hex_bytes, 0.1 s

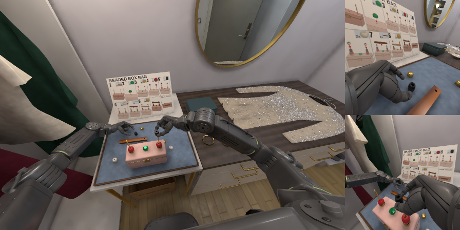R -62 396 294, -70 63 -34, -43 0 90, 8, tips 13 25 104, 13 52 105, 6 38 53, -9 35 47, -18 36 43. L -259 582 440, 77 63 -13, -17 0 -99, 21, tips 13 -16 104, 13 -62 105, 6 -37 63, -8 -34 56, -18 -33 51. Base. Camera 1463, 0 71 71, 100 0 0

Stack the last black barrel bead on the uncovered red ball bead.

7F280280B800800800FFF8008008008008008008008008008008008008008008007FF801840800800800BE0800800800800800800800800800800800800800800800800800800
